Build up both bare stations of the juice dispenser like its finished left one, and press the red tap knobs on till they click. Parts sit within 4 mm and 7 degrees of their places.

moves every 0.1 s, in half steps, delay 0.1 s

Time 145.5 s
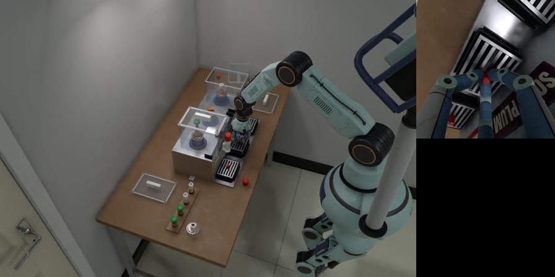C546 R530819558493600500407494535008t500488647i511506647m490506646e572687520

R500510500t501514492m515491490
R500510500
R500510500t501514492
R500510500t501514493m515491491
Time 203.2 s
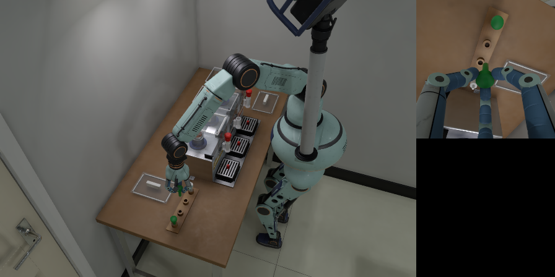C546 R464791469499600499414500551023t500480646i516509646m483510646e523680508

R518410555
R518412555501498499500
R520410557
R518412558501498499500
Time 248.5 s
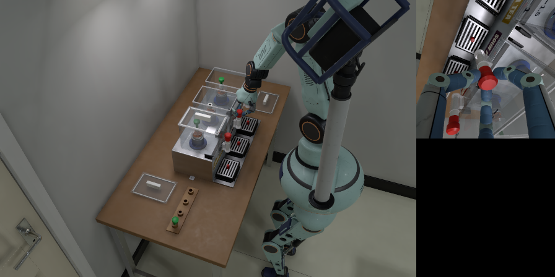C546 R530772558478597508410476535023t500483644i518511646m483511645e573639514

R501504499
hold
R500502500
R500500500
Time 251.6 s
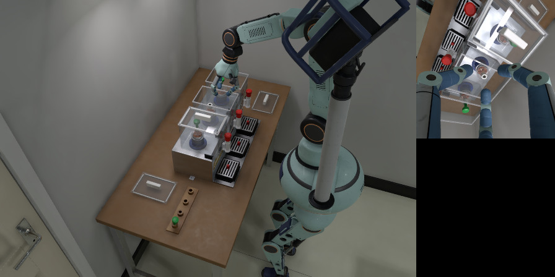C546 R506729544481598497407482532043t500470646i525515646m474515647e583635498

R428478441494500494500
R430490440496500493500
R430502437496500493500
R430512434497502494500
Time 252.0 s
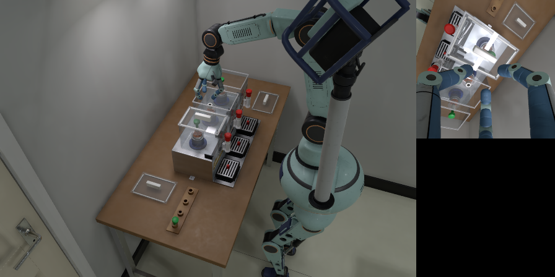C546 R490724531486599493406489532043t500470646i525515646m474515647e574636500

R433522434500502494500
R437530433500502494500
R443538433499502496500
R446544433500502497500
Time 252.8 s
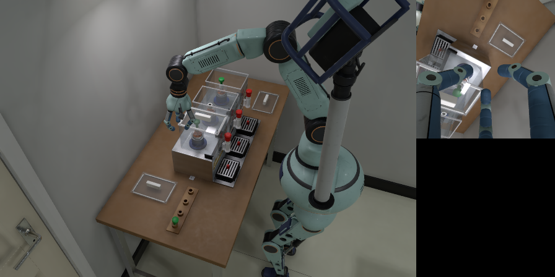C546 R464739501494600495407497535043t500470646i525515646m474515647e549647497

R468564436501502499500
R472566437501502499500
R477568436501500499500
R481568438
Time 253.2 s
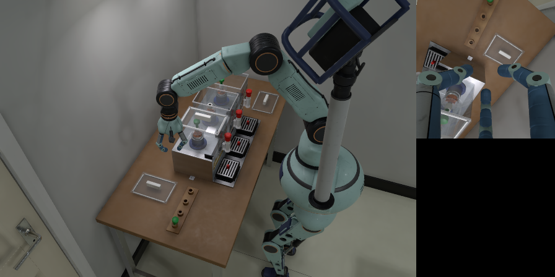C546 R457754487497600496407499536043t500470646i525515646m474515647e538654492

R484570438501500499500
R489572438
R494574439
R496574439501500501500
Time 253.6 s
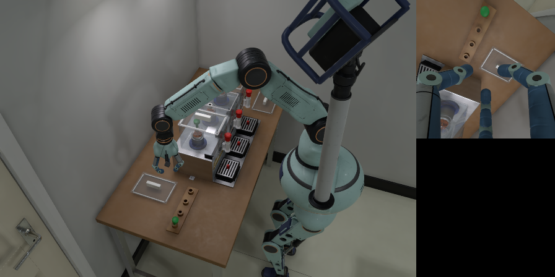C546 R454767475499600498407500536043t500470646i525515646m474515647e529663485

R501574441
R503576443501500499500
R508576445
R509576446
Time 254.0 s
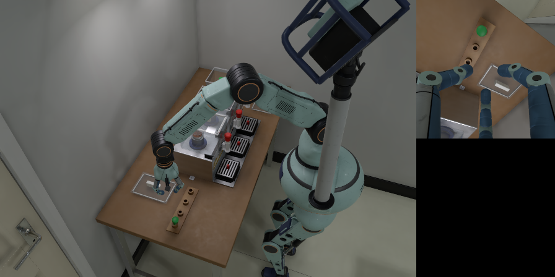C546 R454786460500600499407500536043t500470646i525515646m474515647e522672478

R513574451
R513568462
R509554477500498500500
R504534490
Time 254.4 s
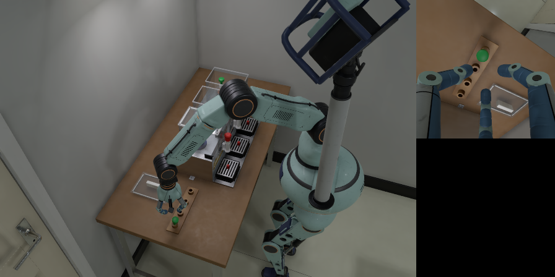C546 R456800450500600499407500536043t500470646i525515646m474515647e518681471

R501514496500500500500
hold
R500500500
hold
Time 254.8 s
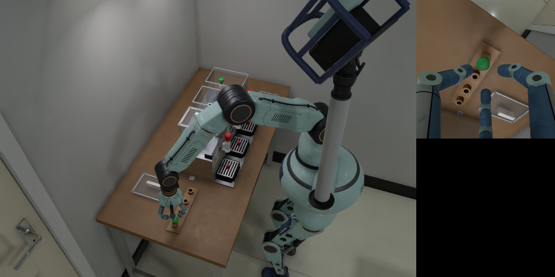C546 R457807448500600500407500536043t500470646i525515646m474515647e516684469

R501508501501500504500
R507524501504502516500
R511538500504500518500
R509542497503500511500
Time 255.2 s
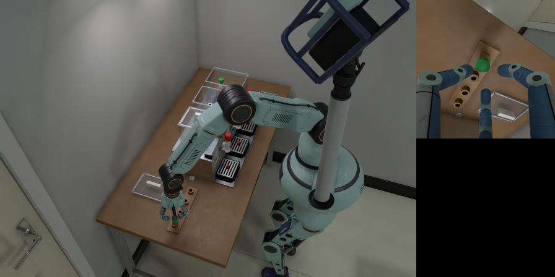C546 R457810448493600501407493536043t500470646i525515646m474515647e517684469

R503544500i499499500m501499500
R500540500t500504499i495497498m506496498
R500528500t500501500i499500500m501499500
R500514500t500504499i496498499m505497498
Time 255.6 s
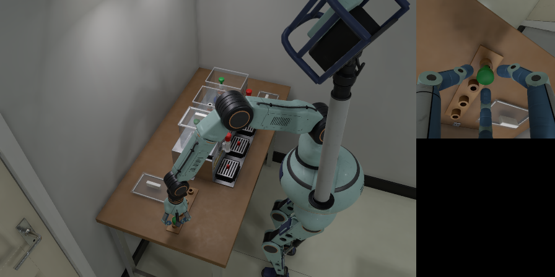C546 R458819448490599503407490536038t500472646i523513645m477513646e515688467

Rt500499501i501501501m499500501
Rt500503499i497498499m504498499
Rt500507501i494497501m506497501
Rt500511501i492495501m509495501
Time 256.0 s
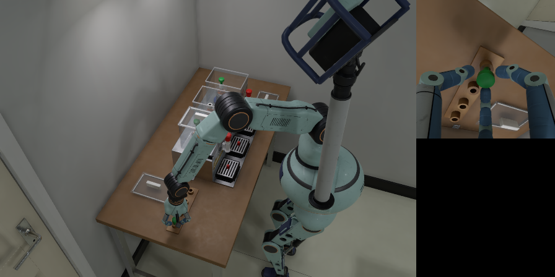C546 R458820448490599502407490536035t500473646i521513645m479512646e514690467

Rt500510501i492495501m508495501
Rt500499499i500500499m500500499
Rt500501497i495497496m504497496
Rt500505496i491495494m509495494
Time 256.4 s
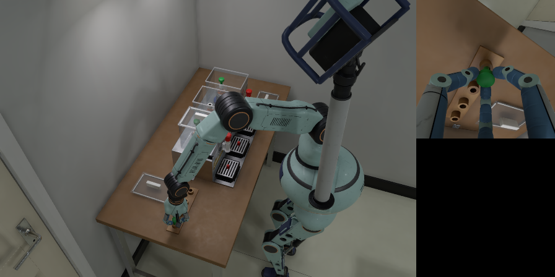C546 R458820448490599502407490536025t500479647i518510647m482510647e515690467

Rt500507497
hold
hold
R500474500
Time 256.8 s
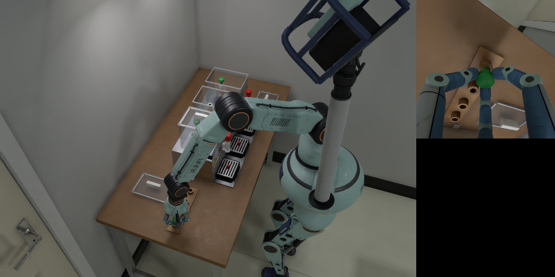C546 R458820448490599502407490536023t500480646i517510645m483509646e514690467

R501446501
R503418506
R504402513
R507398527
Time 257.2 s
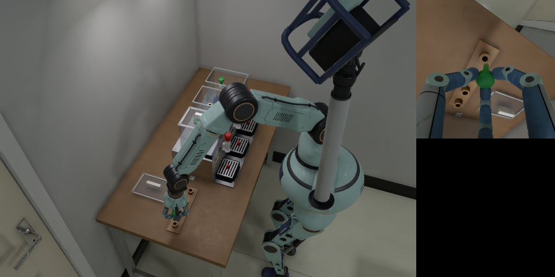C546 R458807449489599502407489536023t500480646i517510645m483509646e518682468

R514404543
R516410557
R519414565500500497500
R521416570
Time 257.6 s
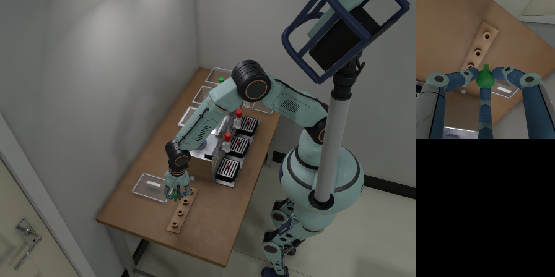C546 R461786459490599502407490536023t500480646i517510645m483509646e528666475

R521418570
R521418570501500496500
R521420570
R522422571500500497500
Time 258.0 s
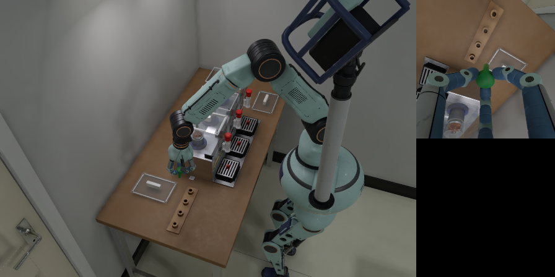C546 R466767475491600502407491536023t500480646i517510645m483509646e539654485

R522420571500500497500
R522422571
R522420574
R522422574501500496500
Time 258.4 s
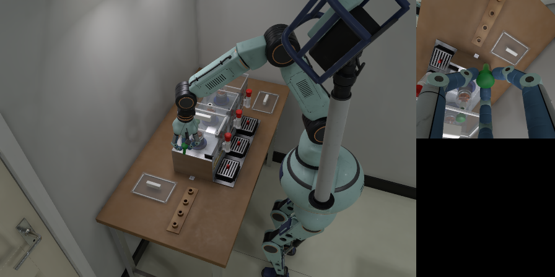C546 R471750491492600501407492536023t500480646i517510645m483509646e551646492

R522424577
R522428577500502497500
R523432581500502497500
R526442589500500497500
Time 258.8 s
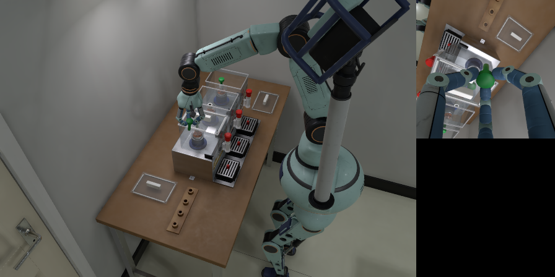C546 R476735505494600501407494536023t500480646i517510645m483509646e560641497

R527456594501500496500
R530474599501500496500
R531492604
R531510604500500497500
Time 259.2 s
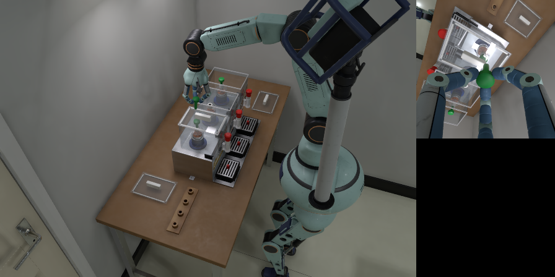C546 R483725529496600500407496536023t500480646i517510645m483509646e565639501

R529522601500500494500
R527534599
R527544596
R529552589500500497500
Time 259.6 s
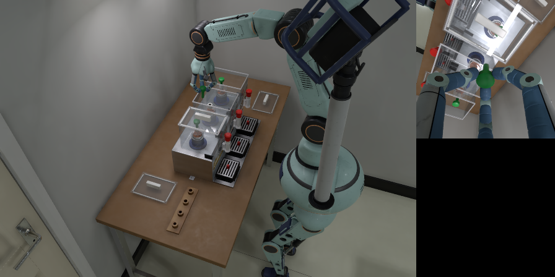C546 R489730551498600500407498536023t500480646i517510645m483509646e563642508

R526562584
R519572568501500499500
R514576548
R508564528501500499500
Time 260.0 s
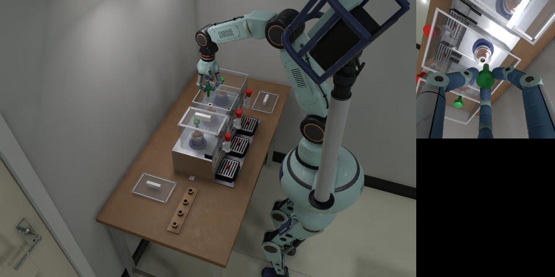C546 R494745568499600499407500536023t500480646i517510645m483509646e558646518

R504544516
R503522506
R500506500
hold
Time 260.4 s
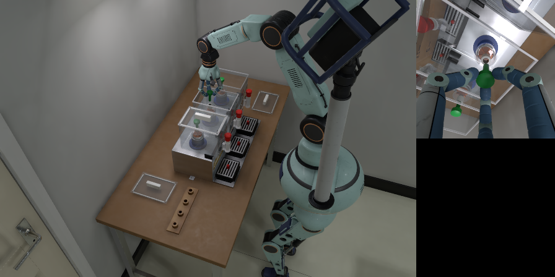C546 R495753571500600500407500536023t500480646i517510645m483509646e554650522

hold
R500500500
R500504500499500499500
R500510500499500496500
R499512499499500496500
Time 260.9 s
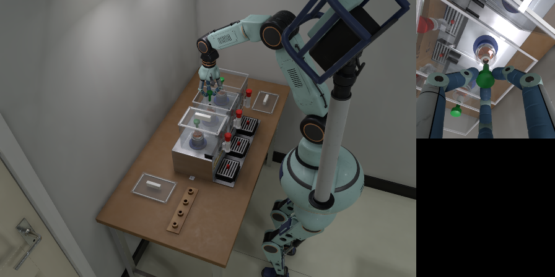C546 R495753571500600499407500536023t500480646i517510645m483509646e554650523

R499512499497500497500
R500510500497500497500
R500510500
R500512500i491497497m509496496
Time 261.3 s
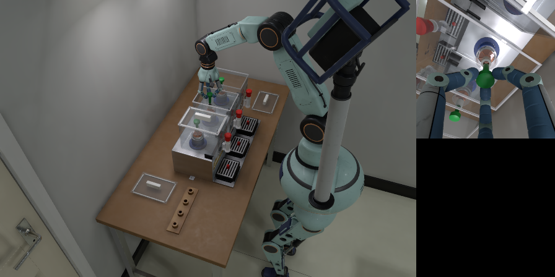C546 R495756571503600498407504536023t500480646i517510645m483509646e552652524

R500512500
R500512500
R500510500
R500510500
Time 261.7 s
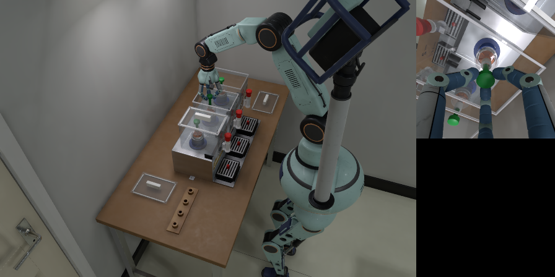C546 R495758571503600497407504536023t500480646i517510646m483510646e551653525

R500510500
R500512500
R500512500
R500510500
